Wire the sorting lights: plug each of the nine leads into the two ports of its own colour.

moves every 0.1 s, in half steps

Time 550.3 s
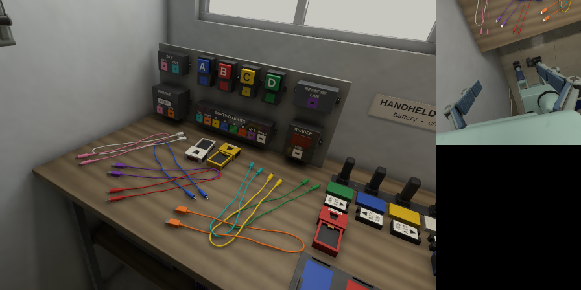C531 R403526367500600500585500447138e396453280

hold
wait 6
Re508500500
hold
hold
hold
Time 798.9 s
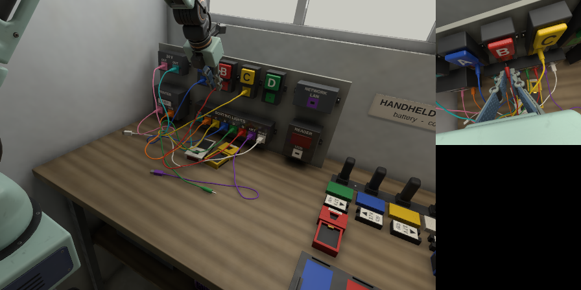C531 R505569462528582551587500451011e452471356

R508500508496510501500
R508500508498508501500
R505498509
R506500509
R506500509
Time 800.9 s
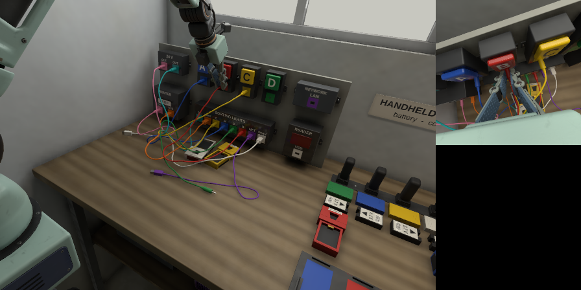C531 R509569468530583547585499447011e453475363

hold
hold
R500502500
R499502498
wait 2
R498502499500500500511
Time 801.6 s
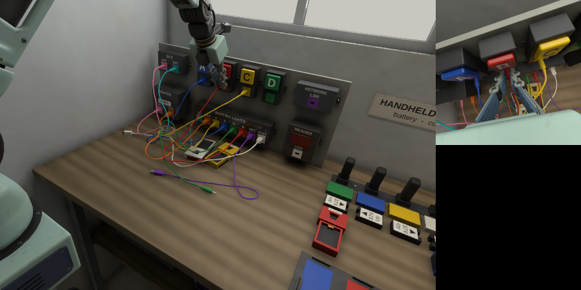C531 R509569468530583548585499447011e452475363

hold
hold
hold
R499496496
R495490491
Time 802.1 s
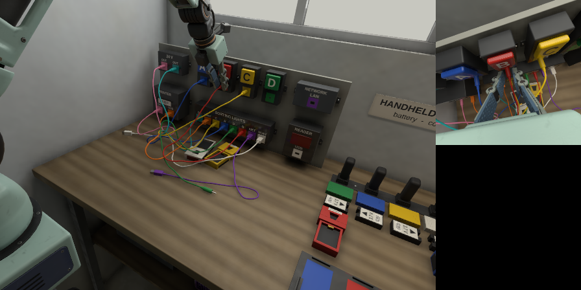C531 R508569467530583547585499447022e452475362

R491484482500502500500
R486478471500504500500
R482480455500512500500
R483492438501522502500
R485516427501534502500
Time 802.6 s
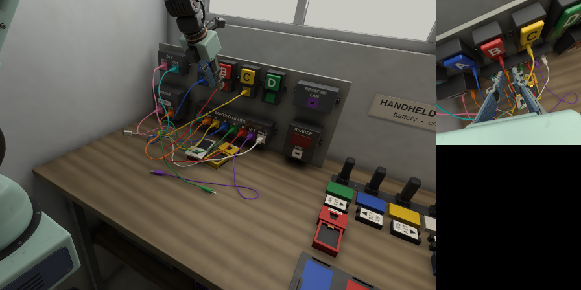C531 R504566455536582544577501437022e445468356

R491538420498544501500
R494554415498550499503
R497560412499554498500
R498562414500556500500
R497562412498556501500
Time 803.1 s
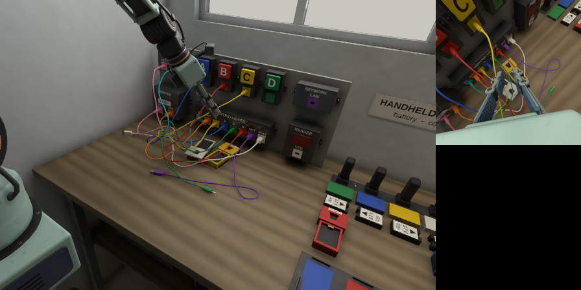C531 R502581431552582523539501408025e426467360

R497562410498556499500
R495560412498556499500
R495560412499556498500
R495560412500554500503
R496562414498554501500
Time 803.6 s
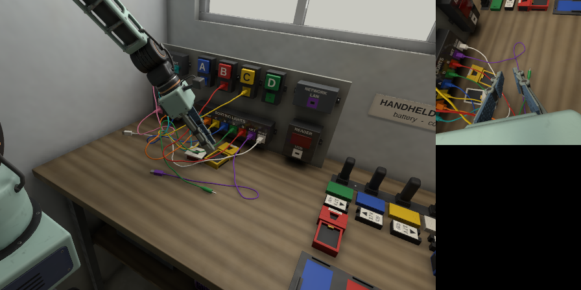C531 R501597407557582493488501401028e412477372

R495564421498552501500
R495558435500544500500
R497550451500536500500
R498540469498524501500
R498528486498514501500
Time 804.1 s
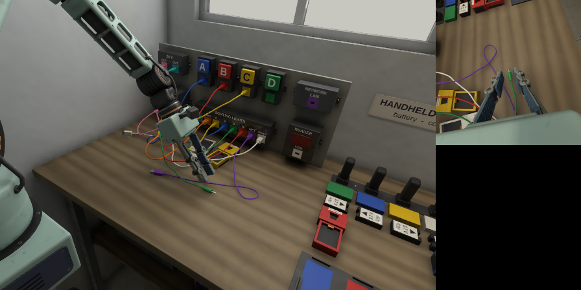C531 R500611393551582474455500411028e412488382

R498514494
R499506498500502500500
hold
hold
R501514504
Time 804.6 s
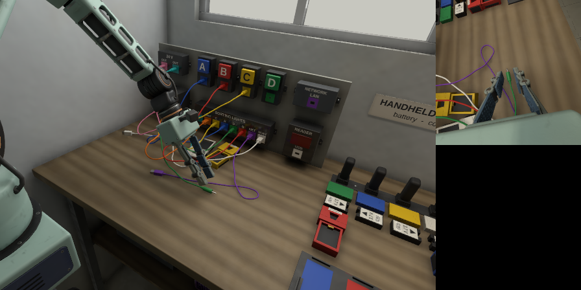C531 R500613393551582473454500411028e412490383

R502528506
R502536506501500502500
R501534504
R501528502
R499520502502500499500
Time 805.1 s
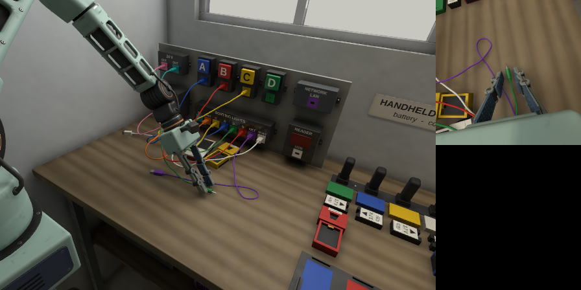C531 R500621394550582473453500412028e414496388

R500512500
hold
hold
R500506500500500500472
hold
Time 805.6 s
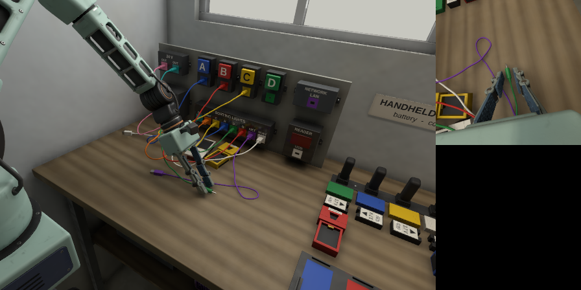C531 R500622394551582473453500412024e414497388

hold
hold
hold
hold
hold
hold
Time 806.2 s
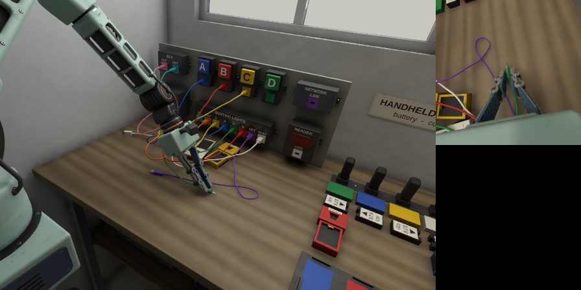C531 R500622393551582473453500412011e414497388

R501496504
R501484504500496500500
R508464498500488500500e504464478
R515448494500478500500
R529436492500464500500
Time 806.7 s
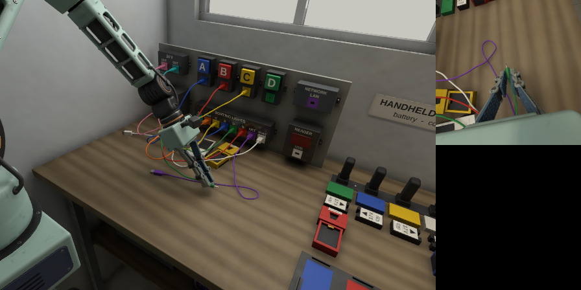C531 R502615393553582478461500408011e414490384

R541426491500448500500
R548424495500434500500
R553428504500428500500
R547436521500432500500
R539444531498438501500
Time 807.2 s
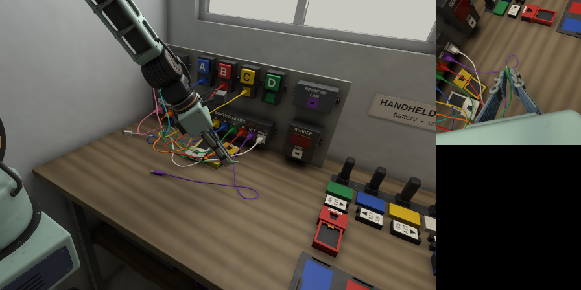C531 R514596394555583512520501402011e424470364

R532454533498448501500
R524464527500462500500
R516474521502472499500
R511480520502476499500
R511482520500478500500
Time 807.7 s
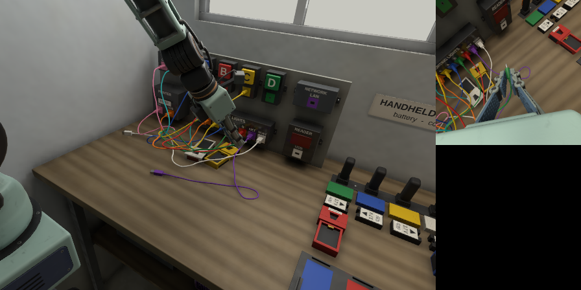C531 R520587401548582530553500415011e440462347

R513480517500478500500
R513480517501476502500
R514480521501476502500
R517476526500476500500
R515476527500476500500e553510451
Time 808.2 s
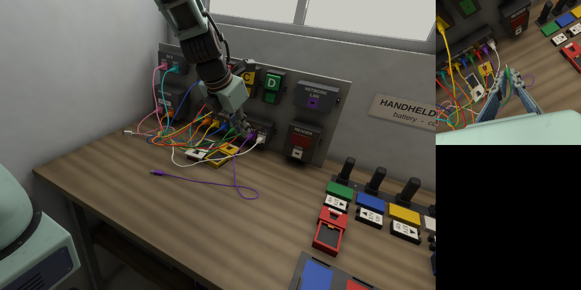C531 R524581406541583538568499427011e455461332

R515476527502474501500e552514455
R518476528502474501500
R526470545502476499500
R535466563500478500500
R538468573500486500500
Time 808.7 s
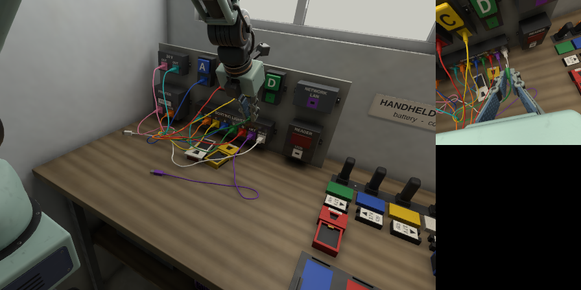C531 R531573418530583547584500446011e470467323

R538474573
R535482567
R533488562
R528496550
R521500540
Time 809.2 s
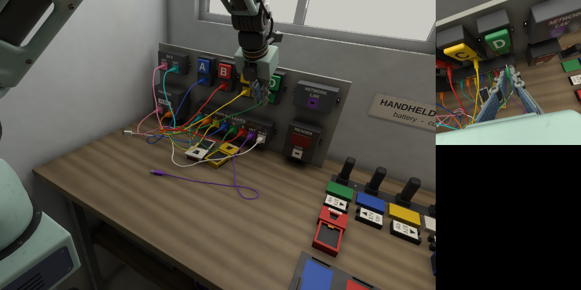C531 R540568436529583548585500448011e479475333

R515504527
R510504514
R504502507
hold
hold
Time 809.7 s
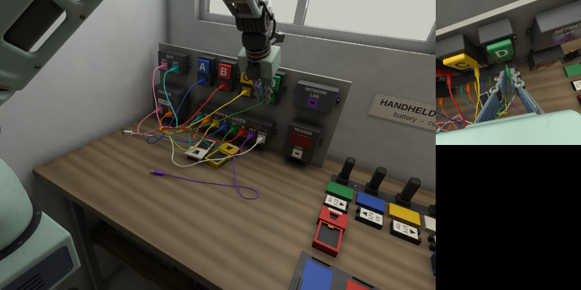C531 R542569440529583548585500448011e481478336

hold
R503500503
R508500506
R508500508
R508500508
R506500509
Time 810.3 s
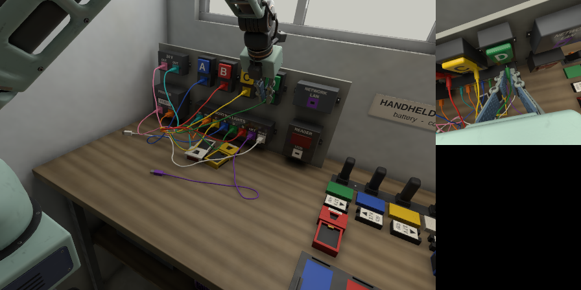C531 R544569441529583548585500448011e482480337

R507500511
R505498511
R505500509
R506500509502500499500
R507498511
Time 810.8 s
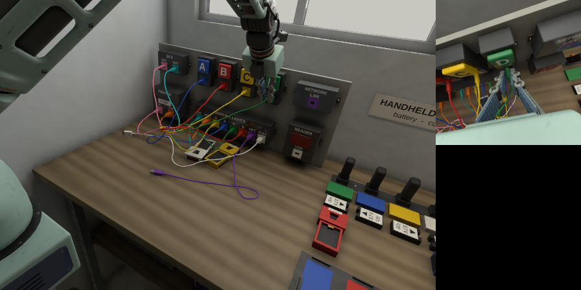C531 R545569444529583548585500448011e483481339

R507498512
R508496514503500497500
R508496514
R511496518
R511494520505498497500
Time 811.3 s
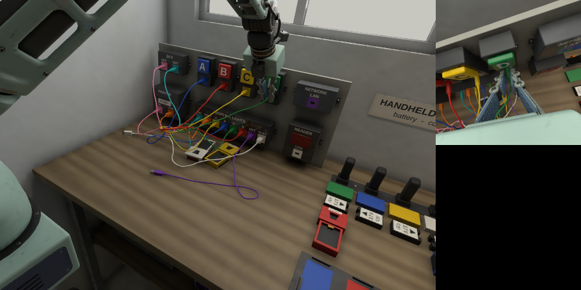C531 R546569445529583548585500448011e484483341

R512494522507500496500
R513492524507500496500
R515492525507500496500
R503504503500500500500
hold
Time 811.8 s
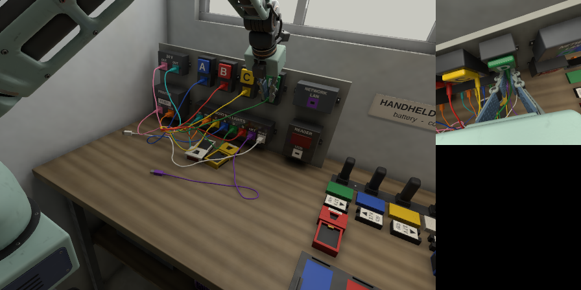C531 R547569446529583548586500448011e484484341

hold
R501504502
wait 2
R499504498
R497504497
hold
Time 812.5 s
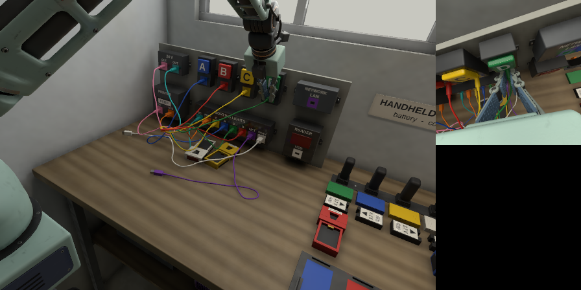C531 R547569446529582549585500448011e484483341

hold
hold
R500500500500500500500
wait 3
R500500500500500500511
hold
hold
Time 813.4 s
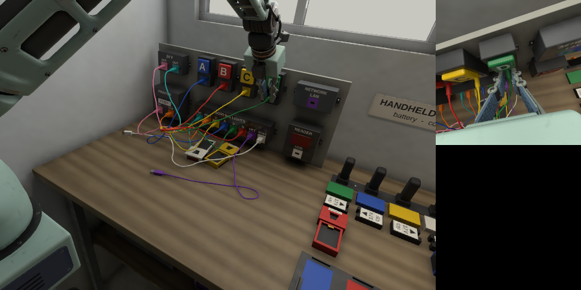C531 R547569446530582549585500448022e484483341

hold
R497498497
R493492489498500501500
R487486481498498501500
R476478471500494500500
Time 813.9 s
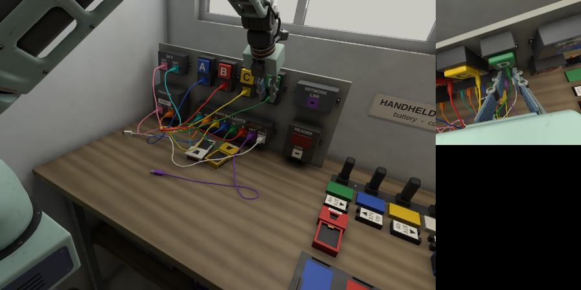C531 R545568444529583548586500449022e482481339

R465480462500486500500
R447494456500472500500
R430516457499458502500
R419540460499444502500
R412554464501436502503
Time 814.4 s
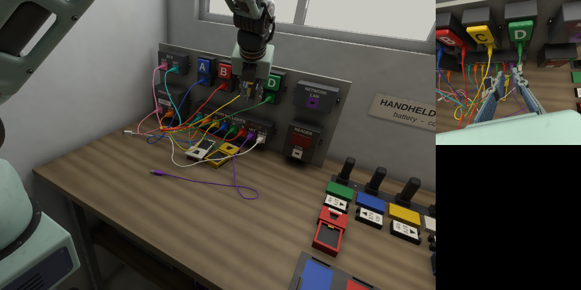C531 R529570433513583554597500477022e485478322

R410558466501434502500
R407560463501432502500e564572439
R407560463500430500500e561580450
R410558464501432502500
R408560465501432502500
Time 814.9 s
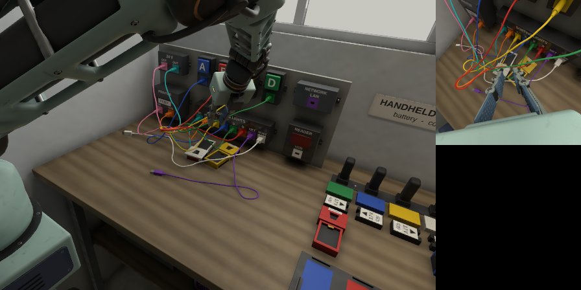C531 R504585423478583552592499539025e500495308

R409562462501432502500
R409562460498432501503
R409560462498434501500
R409560462498434501500
R418558464500438500500
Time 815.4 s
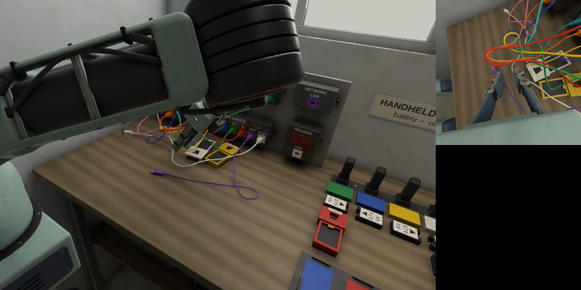C531 R479602413451583529551500586028e508513311

R432554471500446500500
R449544479498458501500
R469530485498474501500
R486518493500486500500e505522511
R495506497e503514503
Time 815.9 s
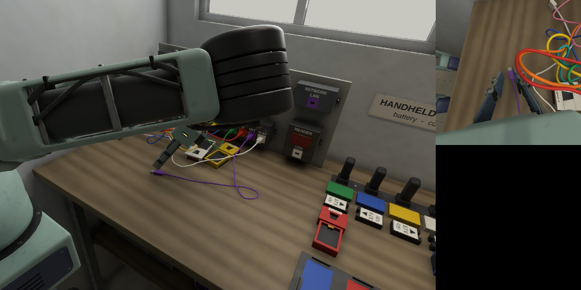C531 R467612407444582511519500598028e510522319

Re500500500
hold
hold
R503516503
R505530505
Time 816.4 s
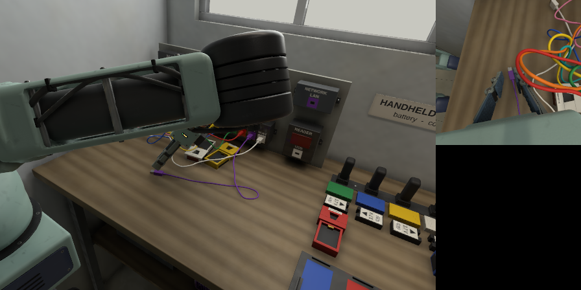C531 R467614408445583510519500598028e511522320

R505536505501500502500
R502534501
R502530499
R502520501
R501512502
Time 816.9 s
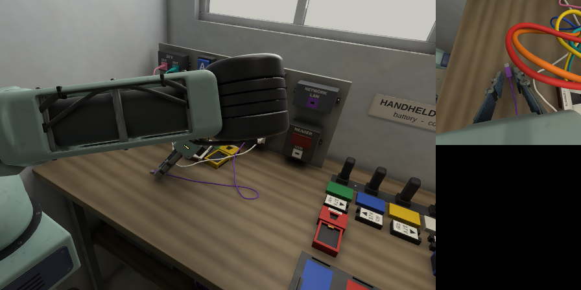C531 R468622408444582510518500598028e511528322

hold
R500506500
R500506500500500500490
R500506500500500500490
R500506500499500498490
